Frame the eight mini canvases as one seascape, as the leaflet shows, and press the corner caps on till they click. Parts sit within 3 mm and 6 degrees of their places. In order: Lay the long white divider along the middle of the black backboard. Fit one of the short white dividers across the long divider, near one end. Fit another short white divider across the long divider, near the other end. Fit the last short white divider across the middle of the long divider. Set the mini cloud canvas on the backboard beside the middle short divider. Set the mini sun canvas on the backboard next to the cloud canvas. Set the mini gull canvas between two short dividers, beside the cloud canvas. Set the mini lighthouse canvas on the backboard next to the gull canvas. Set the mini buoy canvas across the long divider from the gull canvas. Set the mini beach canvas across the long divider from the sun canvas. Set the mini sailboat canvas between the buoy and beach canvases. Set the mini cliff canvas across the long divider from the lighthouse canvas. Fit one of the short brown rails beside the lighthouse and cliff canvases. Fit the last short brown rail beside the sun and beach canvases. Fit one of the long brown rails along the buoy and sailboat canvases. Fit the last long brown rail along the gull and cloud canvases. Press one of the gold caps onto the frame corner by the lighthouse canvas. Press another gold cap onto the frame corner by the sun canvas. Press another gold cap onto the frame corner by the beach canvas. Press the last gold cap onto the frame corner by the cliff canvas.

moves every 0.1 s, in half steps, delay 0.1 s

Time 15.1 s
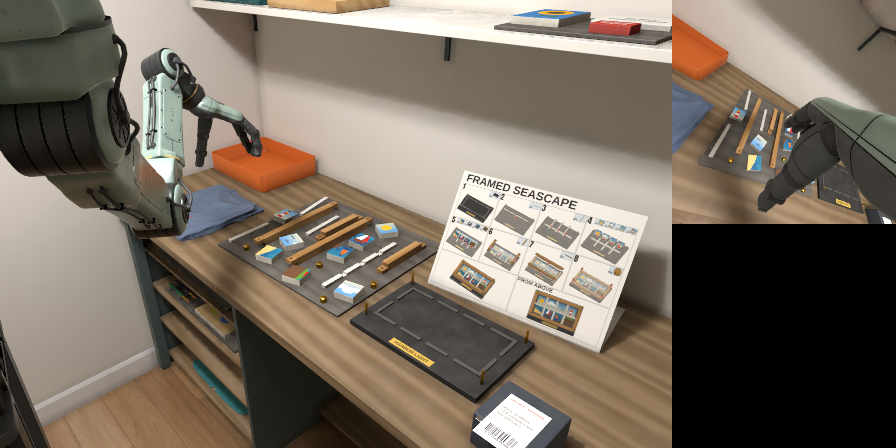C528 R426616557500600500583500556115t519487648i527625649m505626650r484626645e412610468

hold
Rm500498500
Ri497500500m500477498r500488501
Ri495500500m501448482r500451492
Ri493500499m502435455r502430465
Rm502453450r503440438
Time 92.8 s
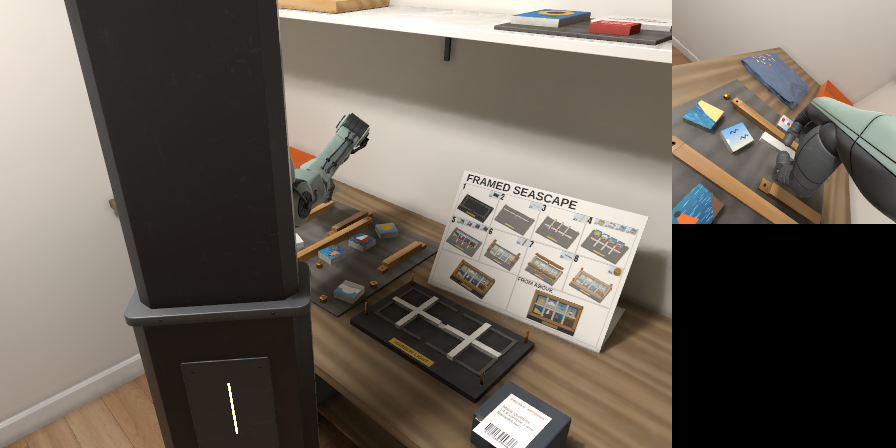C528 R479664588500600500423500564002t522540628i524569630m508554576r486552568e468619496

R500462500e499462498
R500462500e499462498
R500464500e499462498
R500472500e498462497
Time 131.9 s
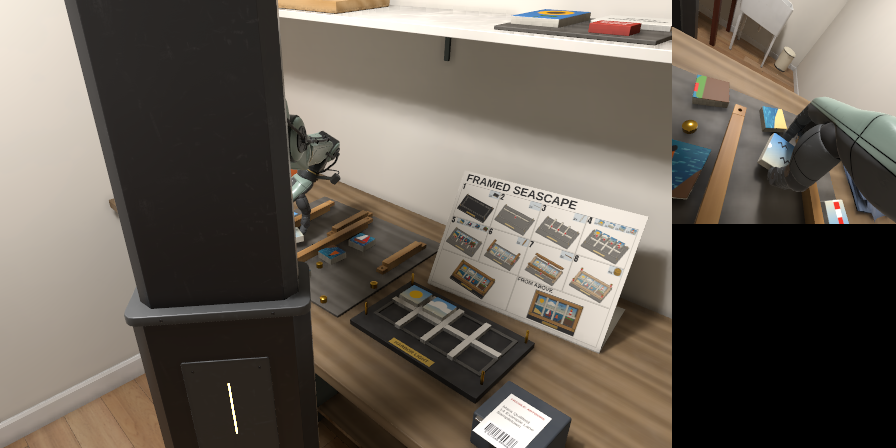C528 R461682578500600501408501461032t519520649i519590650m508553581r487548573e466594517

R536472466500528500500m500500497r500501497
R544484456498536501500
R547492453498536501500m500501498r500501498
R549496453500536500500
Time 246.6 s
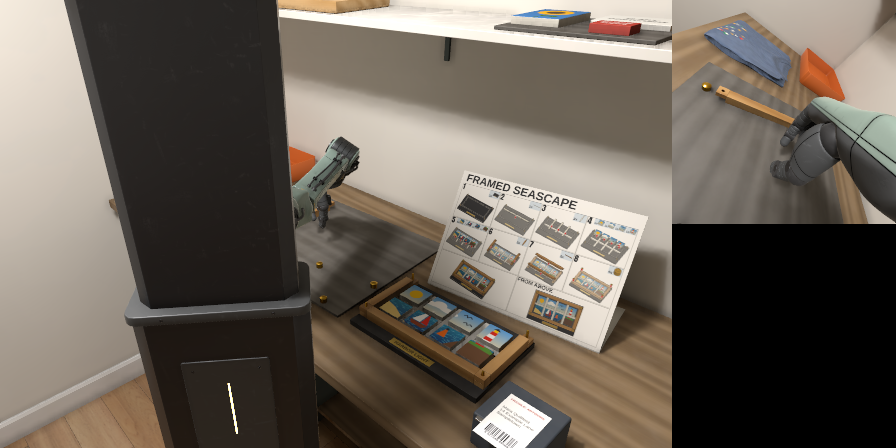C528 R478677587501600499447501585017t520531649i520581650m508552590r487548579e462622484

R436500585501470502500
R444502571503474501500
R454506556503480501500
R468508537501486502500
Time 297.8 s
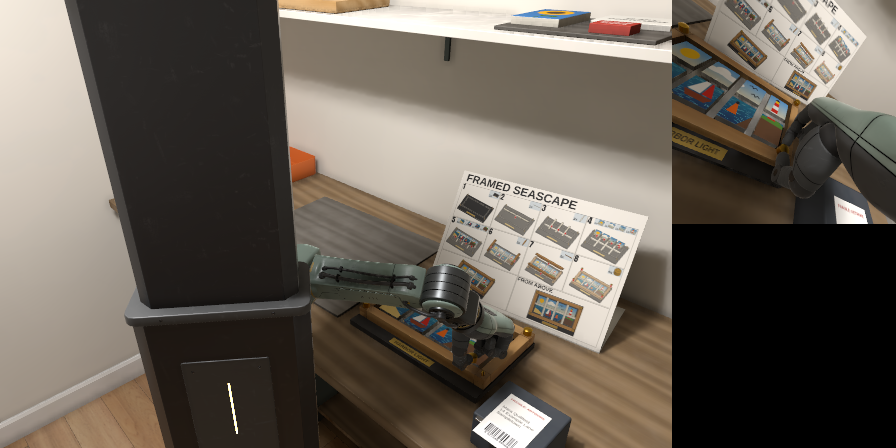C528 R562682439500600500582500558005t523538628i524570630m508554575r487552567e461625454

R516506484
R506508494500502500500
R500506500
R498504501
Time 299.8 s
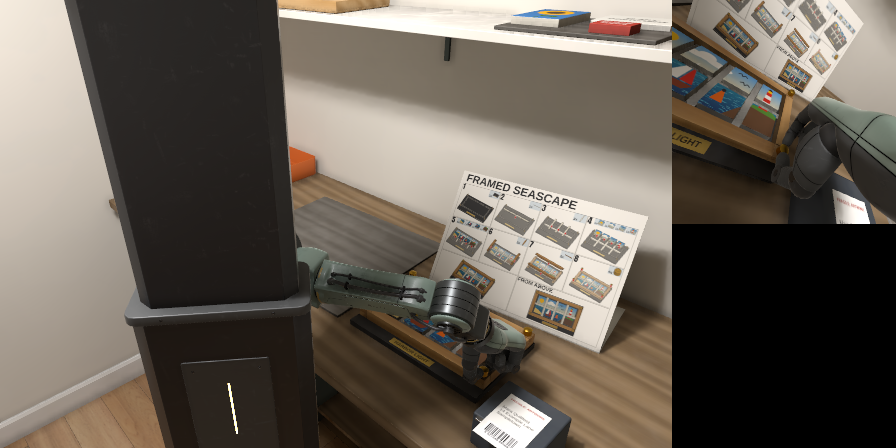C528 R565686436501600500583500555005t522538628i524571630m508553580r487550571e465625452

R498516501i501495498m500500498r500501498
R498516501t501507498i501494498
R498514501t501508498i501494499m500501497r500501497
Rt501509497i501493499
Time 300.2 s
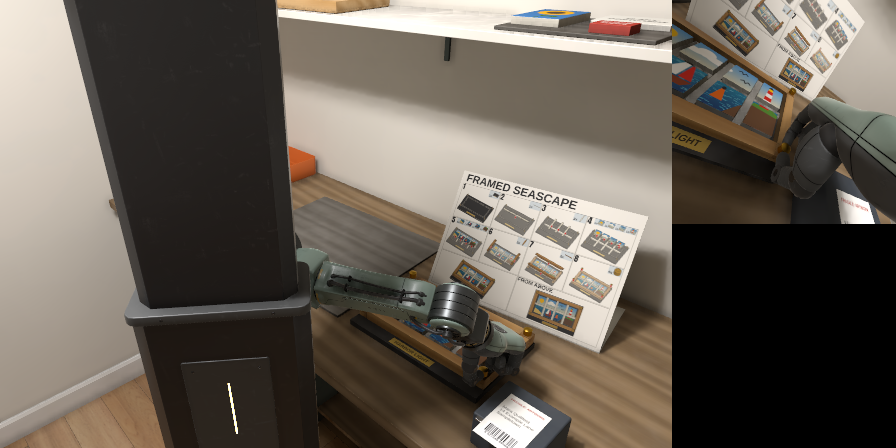C528 R566688436501600500584499555004t523538628i525569629m508553578r487551569e465625452

Rt501510496i501492498
Rt501511496m500500499
Ri501491497
hold
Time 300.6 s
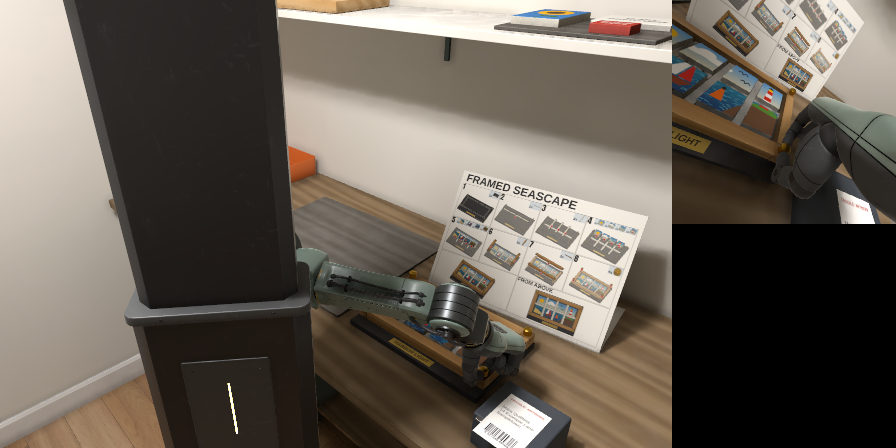C528 R566688436502600500584499555004t522539627i525569629m508554576r487551568e465625452

hold
R497510499
R496510500498500504500
R496514500
R496518500
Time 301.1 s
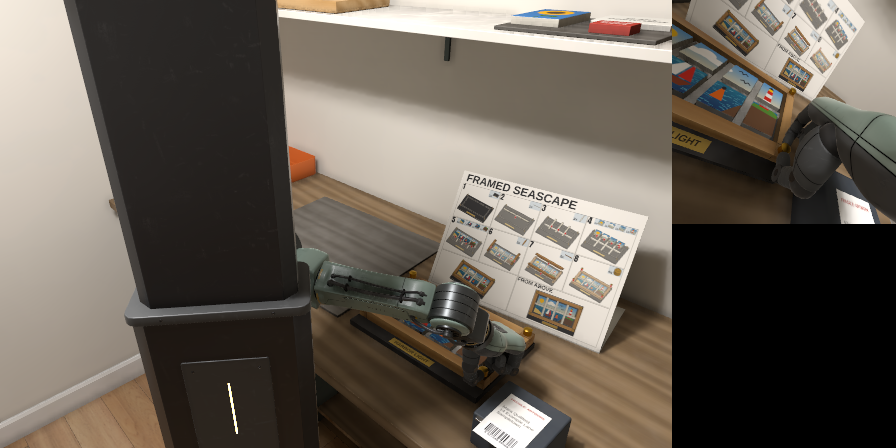C528 R566688436501600500584499555004t522539628i525569629m508554576r487551568e465625452

R496520500
hold
hold
R495506499t501505498i501495498
R495494499t500500501i500499500
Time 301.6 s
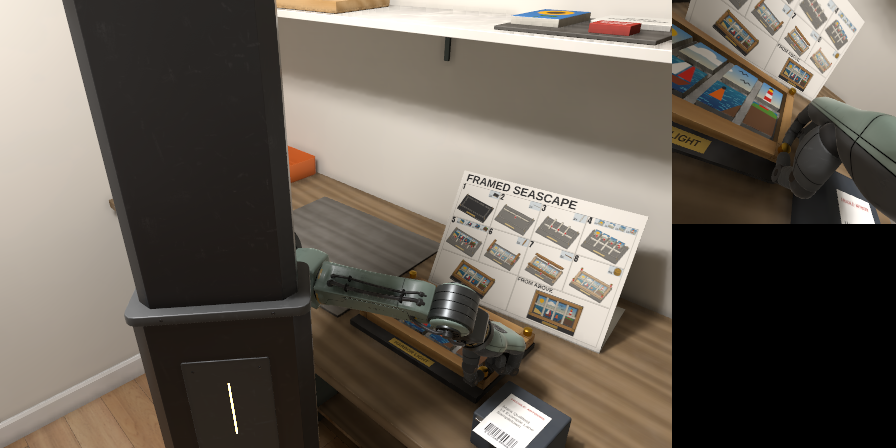C528 R566688436501600500584499555004t522539627i525569628m508554576r487551568e465625452

R496494500t500499500i500500499
Ri500500499
Rt500499499i500500499
R499494498t500499499i500500499
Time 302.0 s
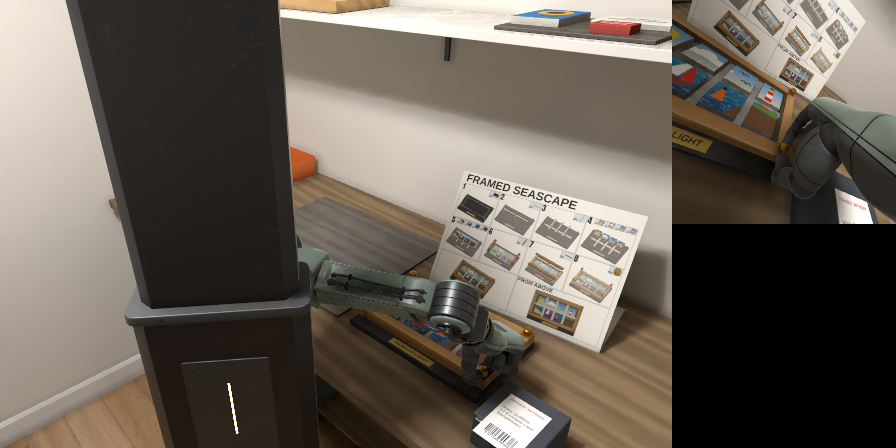C528 R565687436500600499584500555006t522537628i524571629m508554576r487551568e464625452

R500476500t500494501i499504500m500500501r500500501
R497462499t500494501i499507500m500499506r500498505
R490472494i499507501m500498509r500497508
R480492489501500502500t500501500i499504501m500498509r500498508
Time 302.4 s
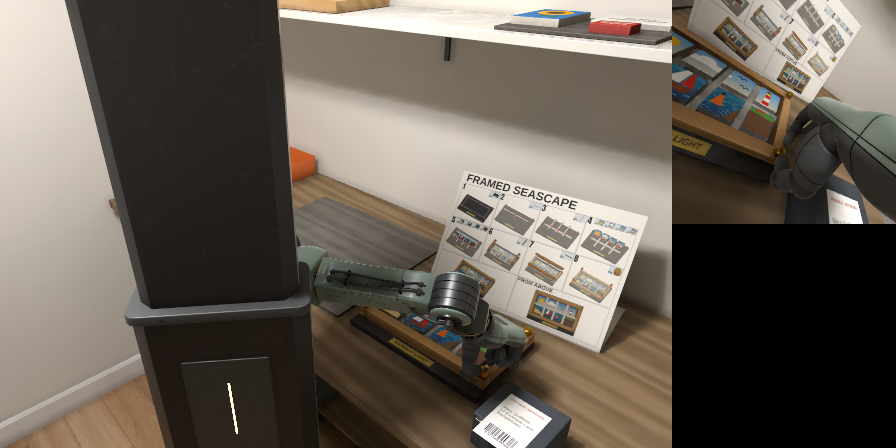C528 R565682436500600499584500555013t522532628i524575629m508554578r487551569e464625452

R475502484m499500507r500499506
R478506485i500500501m499501505r500500504
R486512492
R496520498
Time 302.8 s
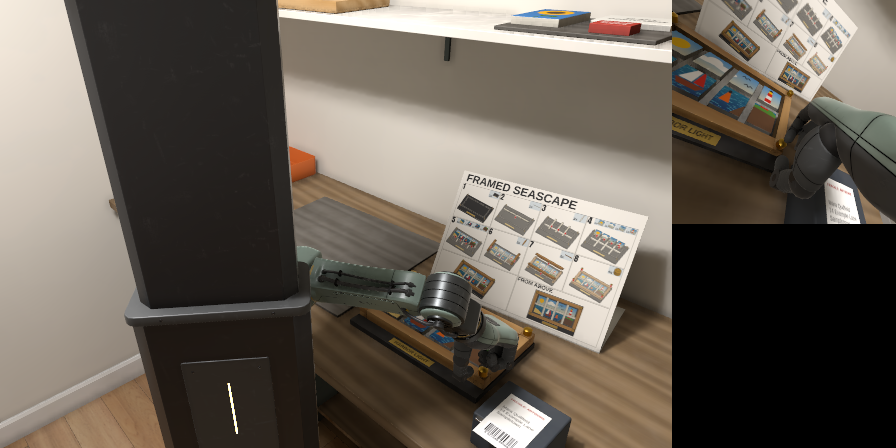C528 R560682433500600499584501555014t522533629i523579630m508552588r487548578e461625453

R500518500
R500514500
R500516500
R498518501i499502502
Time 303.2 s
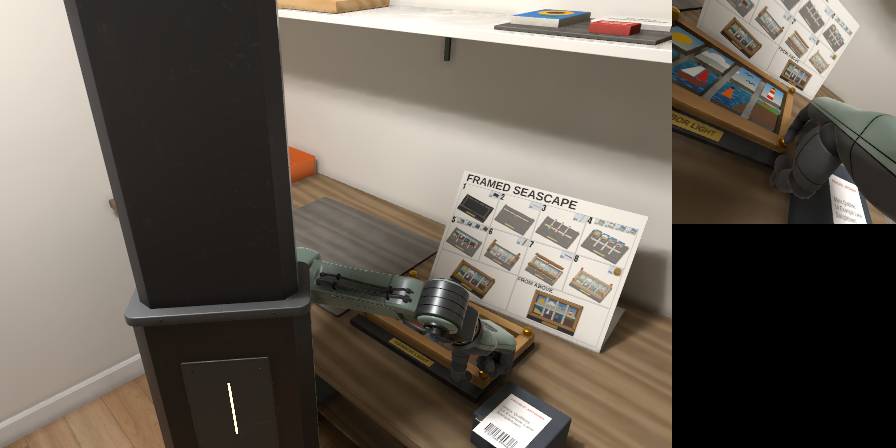C528 R560684433500600500584500555013t522533628i524578629m507553589r487548579e461625452

Ri499503503
Ri498503504
Ri498504505
hold
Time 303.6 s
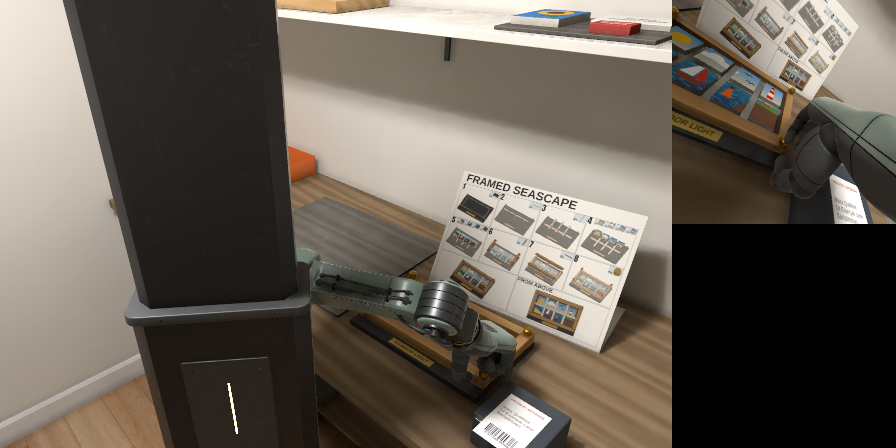C528 R560684433501600500584499555013t522533628i524577628m508553589r487548579e461625452

Ri498505505
Ri498505505
R497514499i498506506
R497500499
R497486499i498506506
R500474500
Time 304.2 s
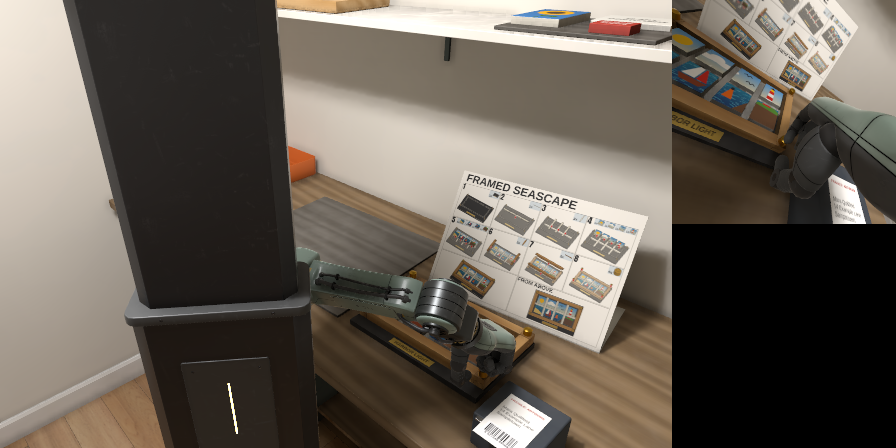C528 R559683433500600500584500555014t522533628i523580632m507553589r487548579e461625453

R501468502i500501500
R501478502498500501500i501497496
Ri501496496
hold
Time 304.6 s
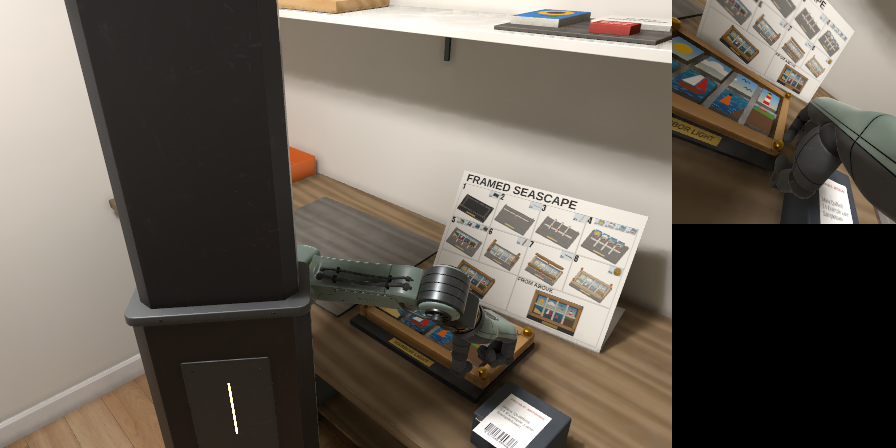C528 R559678433499600499584501555015t522533628i523581632m507553589r487548579e461625453

hold
R500482500
R499460498
R498436501
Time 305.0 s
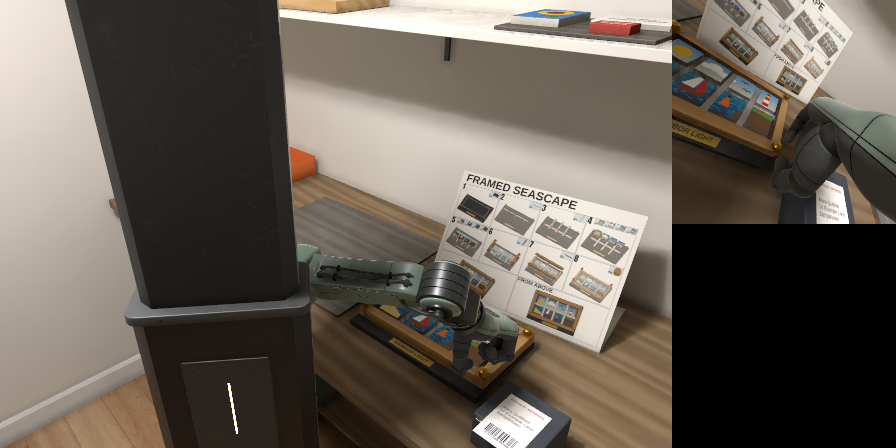C528 R559675433499600499584501555014t522533628i523580631m507553589r487548579e461625453

R499418503t501498500i500502499
R496406509t500494500i499506499
R491402521t500491501i499509500
R482408540t499489504i498510504
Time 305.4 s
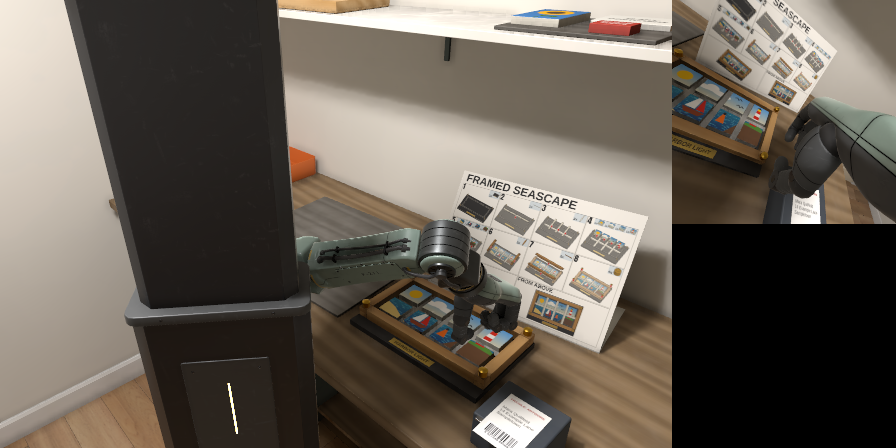C528 R559656435500600499584501555020t522530628i523583630m507553589r487548579e463625452

R471424558t497489509i498507507
R465456571t496489514i498510514
R465486573t499492514i499506513
R470500561t500495509
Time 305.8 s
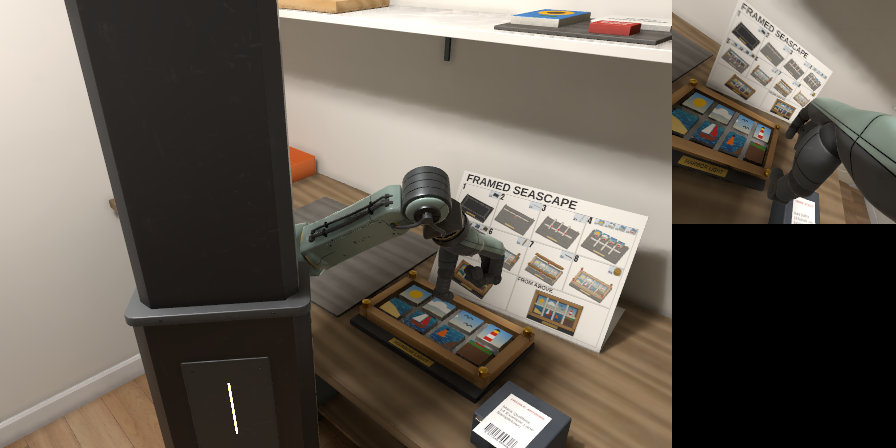C528 R552643447500600498584501555040t519515641i520596642m507553589r487548579e460625454

R479500544t501498504i500503504
R490500522t500497502
Rt500499500
hold
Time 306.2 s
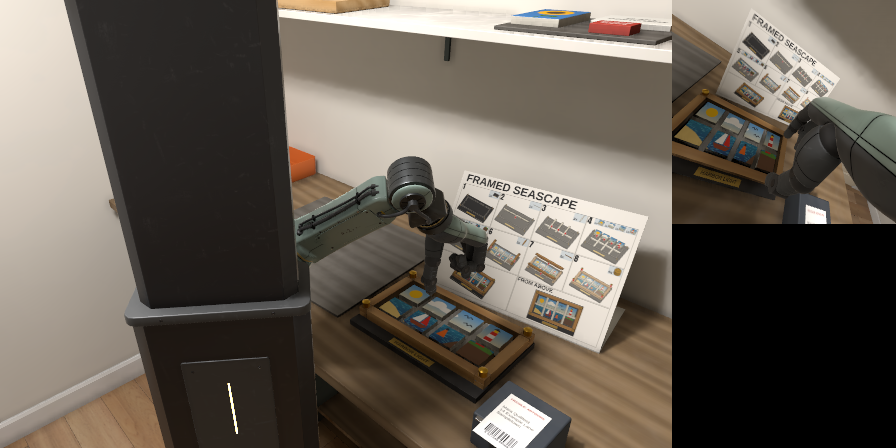C528 R548643455499600498584501555047t520511648i520601648m507553589r487548579e454626457

R500500500
hold
hold
hold
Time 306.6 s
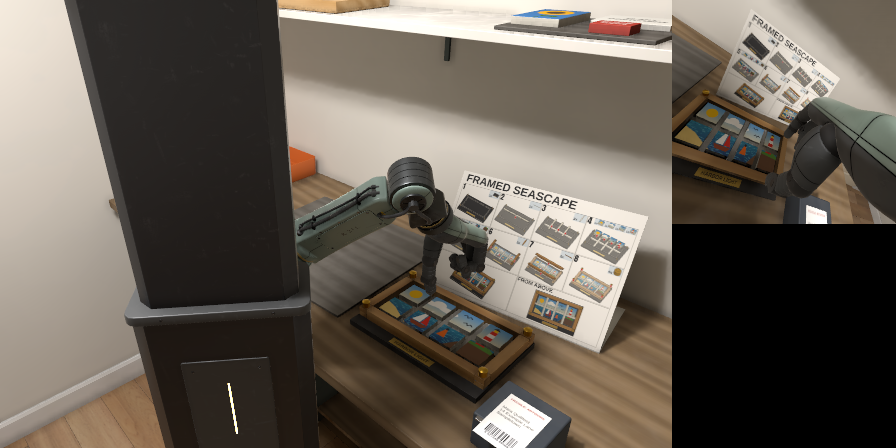C528 R548643455499600499584501555047t520511647i520601648m507553589r487548579e454626457

hold
hold
hold
hold
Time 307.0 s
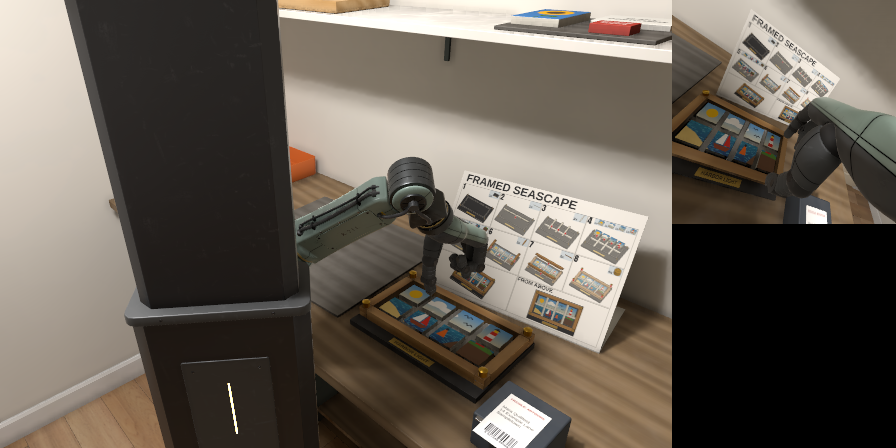C528 R548643455499600499584501555047t520511647i520601648m507553589r487548579e454626457

done
